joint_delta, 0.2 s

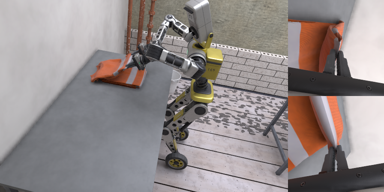R joints 107 36 -119 122 -150 70 15, 524 -119 967, 84 2 -55, 55 1 84, 6. L joints 114 19 -126 117 39 -71 29, 520 67 966, 84 2 -55, 55 1 84, 6. Torso joints 377. Base. Camera 220 1356 1778, 9 -77 -63, -98 -20 10

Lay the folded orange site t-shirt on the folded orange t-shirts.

R489497485524488519529501 L481493495523486476526499 B500500500
